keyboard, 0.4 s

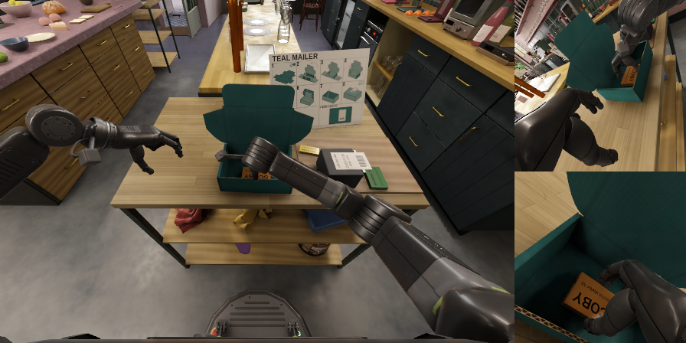R -2 528 433, 0 100 0, 5 0 100, 57, tips 15 7 125, 24 79 126, 6 79 125, -10 43 56, -22 42 51. L -258 396 367, 13 99 9, -75 16 -64, 73, tips 15 -3 124, 24 -90 126, 7 -90 125, -10 -40 66, -21 -39 60. Base. Head 0 49. Camera 1400, 0 77 64, 100 0 0

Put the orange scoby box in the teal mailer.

R> f1 z9 thumb 0 -10 0 index 0 8 0 middle 0 8 0
